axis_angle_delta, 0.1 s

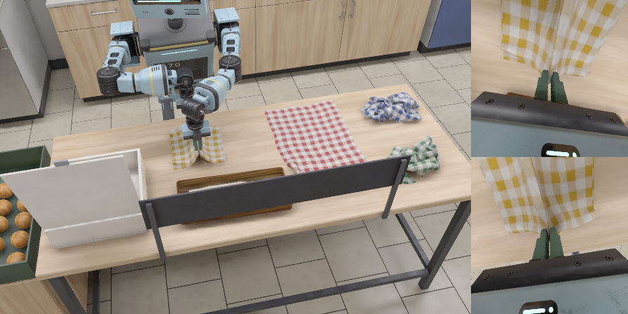R 448 -1 92, 7 1 -100, 0 -100 -1, 5. L 641 5 91, -1 0 -100, 0 100 0, 7. Base. Camera 1988 -58 1386, -69 11 -71, 19 98 -3

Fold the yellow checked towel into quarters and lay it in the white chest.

right position: -0.3 -0.3 2.9; rotation: 0.04 0.31 0.95 1.6; gripper: 0.6
left position: -0.1 0.2 3.0; rotation: -0.04 -0.31 0.95 1.6; gripper: 0.6
base: 0.0 0.0 0.0
